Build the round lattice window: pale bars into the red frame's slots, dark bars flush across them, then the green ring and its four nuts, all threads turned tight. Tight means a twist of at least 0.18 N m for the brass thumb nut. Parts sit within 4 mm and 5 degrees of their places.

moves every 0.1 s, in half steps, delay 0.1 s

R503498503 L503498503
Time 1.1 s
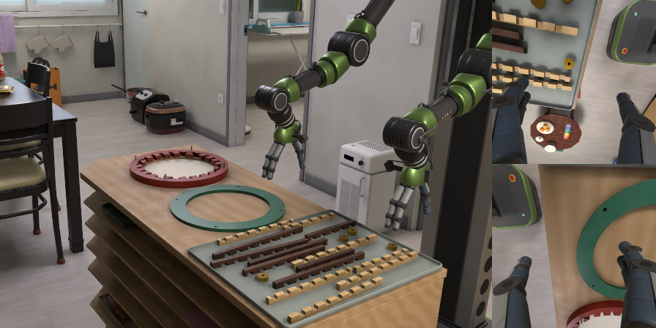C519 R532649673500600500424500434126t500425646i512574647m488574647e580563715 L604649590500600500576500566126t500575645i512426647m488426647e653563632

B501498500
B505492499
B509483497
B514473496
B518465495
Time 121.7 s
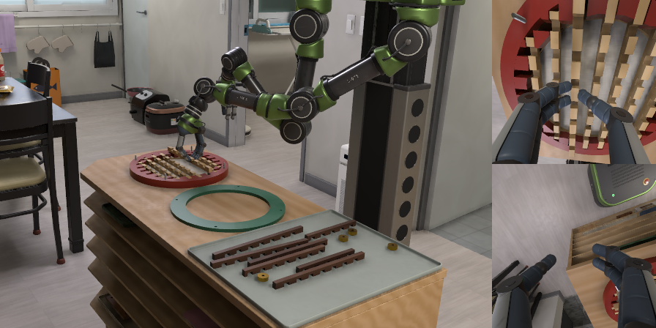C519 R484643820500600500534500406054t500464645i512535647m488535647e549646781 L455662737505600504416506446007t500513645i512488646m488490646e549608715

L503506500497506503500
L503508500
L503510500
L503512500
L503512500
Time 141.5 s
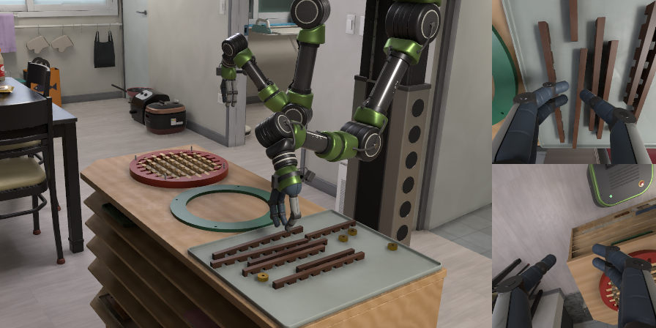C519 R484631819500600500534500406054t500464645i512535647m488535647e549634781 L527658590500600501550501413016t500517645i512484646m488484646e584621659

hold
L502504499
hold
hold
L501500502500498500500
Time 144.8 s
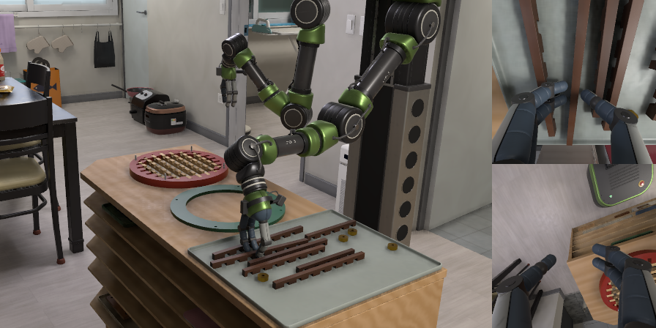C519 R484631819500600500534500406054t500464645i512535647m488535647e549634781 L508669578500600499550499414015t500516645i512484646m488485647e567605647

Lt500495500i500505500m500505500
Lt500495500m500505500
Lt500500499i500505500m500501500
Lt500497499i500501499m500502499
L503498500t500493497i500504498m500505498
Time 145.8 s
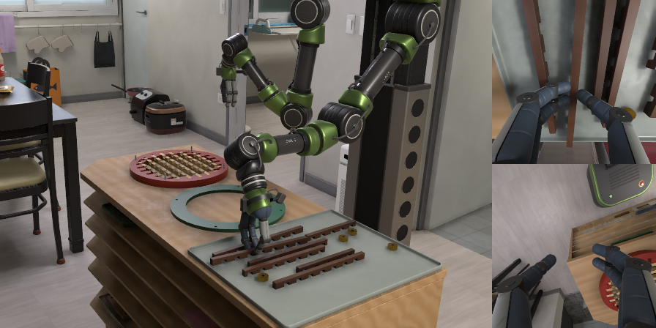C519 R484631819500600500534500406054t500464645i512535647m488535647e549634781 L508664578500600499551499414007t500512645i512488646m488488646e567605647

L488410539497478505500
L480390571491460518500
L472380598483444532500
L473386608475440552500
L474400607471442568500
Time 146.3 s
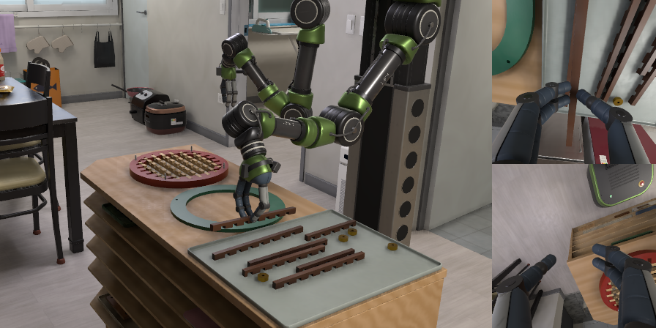C519 R484631819500600500534500406054t500464645i512535647m488535647e549634781 L503645591486598490571503430007t500512645i512488646m488488646e568611655

L479424603472446580500
L477444602479448587500
L473468608494450590500
L469484616510450590500
L464496626530452584500
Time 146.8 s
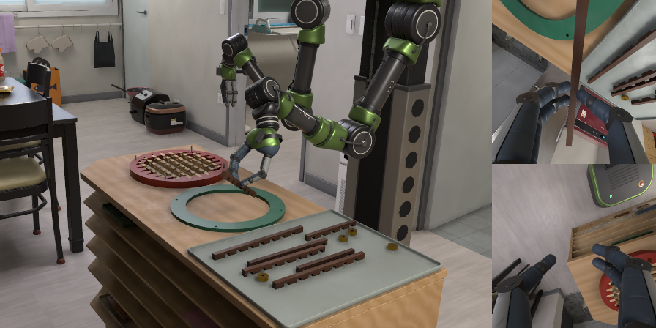C519 R484631820500600500534500406054t500464645i512535647m488535647e549634781 L496634612443575466580541457007t500512645i512488646m488488646e583625672

L460502634548452577500
L457504639565454566500
L454504642576456557500
L452502643585460547500
L451500644590460537500
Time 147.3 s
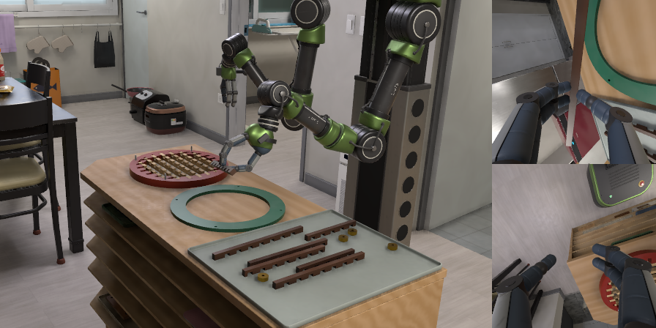C519 R484631820500600500534500406054t500464645i512535647m488535647e549634781 L486634642423556471555582514007t500512645i512488646m488488646e591629679

L451500644594460523500
L451498644596458509500
L450498640595454492500
L450498634589452476500
L451502629579450458500
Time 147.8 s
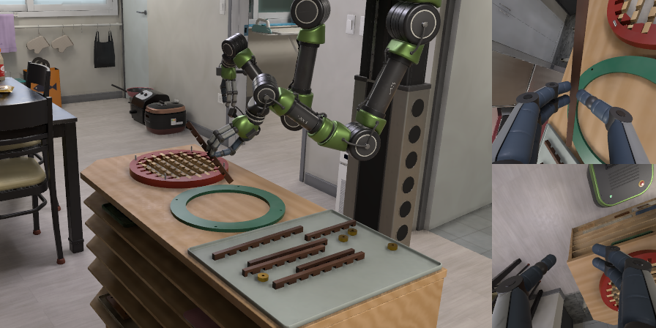C519 R484631820500600500534500406054t500464645i512535647m488535647e549634781 L476634671430570486539554574007t500512645i512488646m488488646e585627681

L454510621569448443500
L455524612555446431500
L457538605543444423500
L456558607530440421500
L456572614523434424500
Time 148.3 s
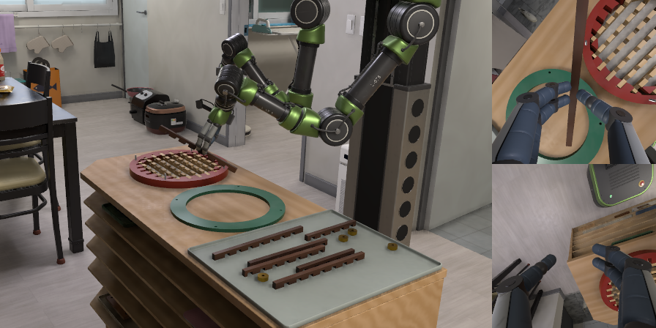C519 R484631820500600500534500406054t500464645i512535647m488535647e549634781 L468641691470595494522513597007t500512645i512488646m488488646e562614684

L453574632516422440500
L449568649509410461500
L446552658503404479500
L448538654501406492500
L459534627500422500500
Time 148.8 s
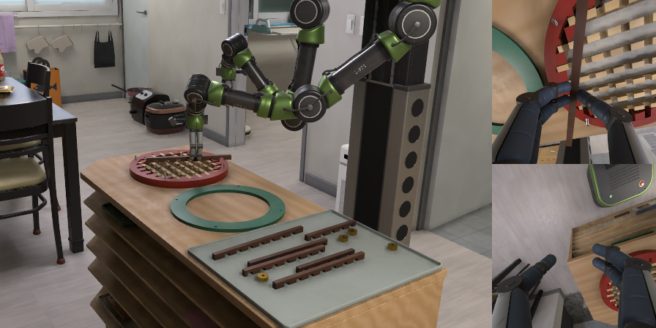C519 R484631820500600500534500406054t500464645i512535647m488535647e549634781 L458654719503600495467506594007t500512645i512488646m488488646e549601697

L470538592498444504500
L482542551499466506500
L491542523
L498530507
L501518502
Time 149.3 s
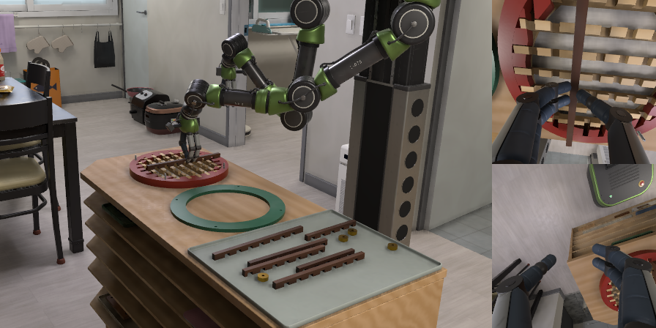C519 R484631820500600500534500406054t500464645i512535647m488535647e549634781 L454662731503600495444506582007t500512645i512488646m488488646e547597703

hold
hold
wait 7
L504498499
hold
hold
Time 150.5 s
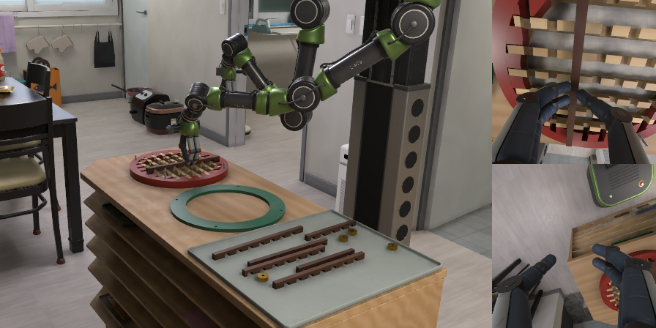C519 R484631820500600500534500406054t500464645i512535647m488535647e549634781 L454663732503600495443506582007t500512645i512488646m488488646e547598703

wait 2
L504500499499502498500
L504502499497502497500
L506504501
L506506501
L504506499
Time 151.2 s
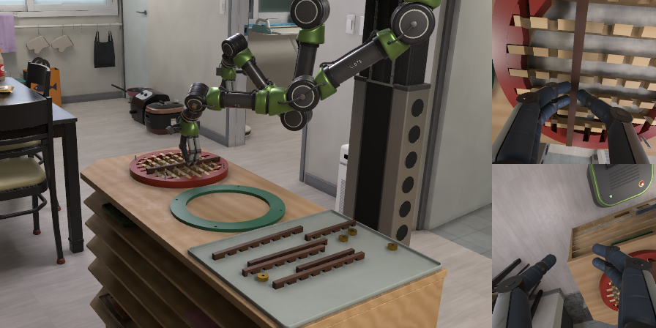C519 R484631820500600500534500406054t500464645i512535647m488535647e549634781 L454664731504600494444507583007t500512645i512488646m488488646e547597704

L504506499t500490497m500510496
hold
L504502499
hold
hold
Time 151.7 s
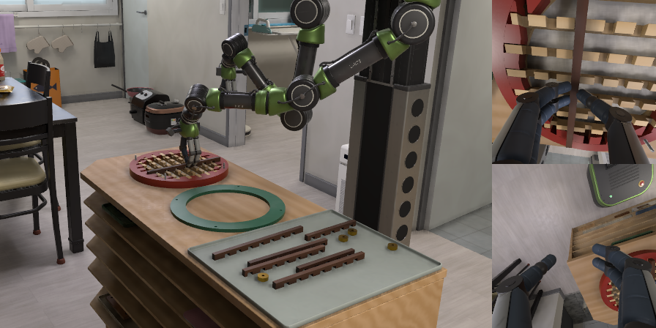C519 R484631820500600500534500406054t500464645i512535647m488535647e549634781 L454665731504600494444507583007t500512645i512488646m488488646e546597704

hold
L502498499
L500498497
hold
hold
hold
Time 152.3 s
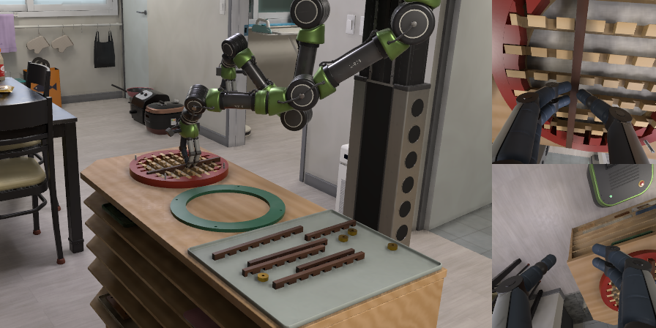C519 R484631820500600500534500406054t500464645i512535647m488535647e549634781 L454665731504600494444507583007t500512646i512488646m488488646e546596704

hold
L503500500t500495498i500504499m500505498
Lt500500499i500501500m500501500
Lt500502500i500498500m500498500
Lt500503500i500497500m500497500
L504490499i500497500m500497500
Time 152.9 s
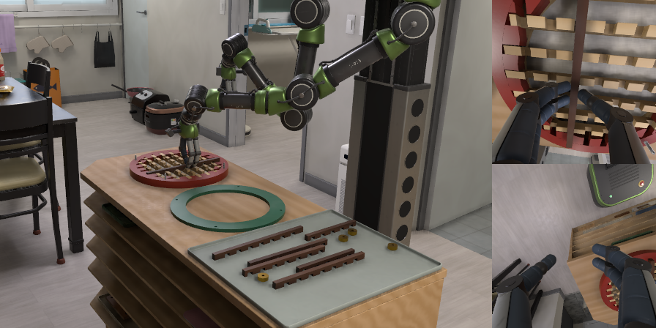C519 R484631820500600500534500406054t500464645i512535647m488535647e549634781 L454665731504600494444507583012t500515646i512486646m488486646e546596704

L503482500t500502500
L499478506507500505500t500502500i500499500
L493482511512500508500m500499500
L490492516512500508500
L488502517
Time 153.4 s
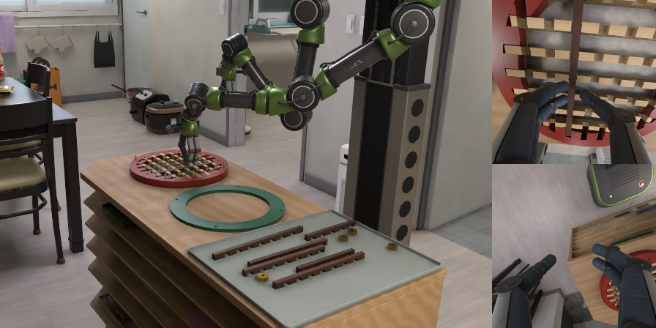C519 R484631820500600500534500406054t500464645i512535647m488535647e549634781 L453663733501600499444501583016t500517646i512484646m488484647e547597703

L493510514
L498514510
L503514503
L503510500
hold
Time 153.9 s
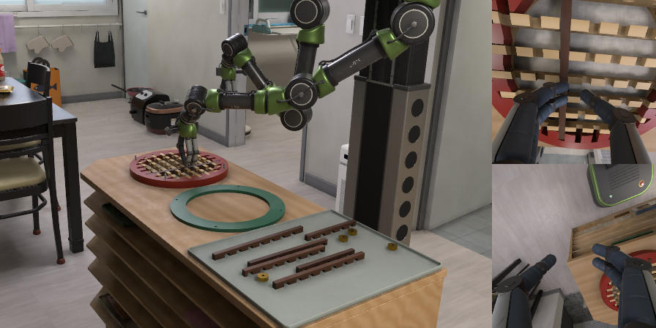C519 R484631820500600500534500406054t500464645i512535647m488535647e549634781 L451665735500600500444500583016t500517646i512484646m488484646e545595704

hold
Li500499500
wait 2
L504480499i500499501m500499501
L505458496
L510444484
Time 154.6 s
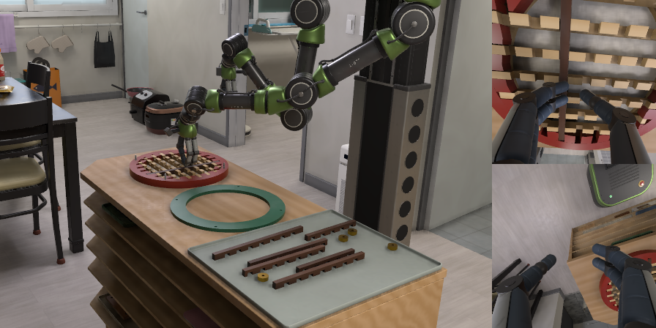C519 R484631820500600500534500406054t500464645i512535647m488535647e549634781 L452664735500600500444500583017t500517646i512483647m488484647e546596704

L518444465
L535458427
L547470391
L560484362
L566492347
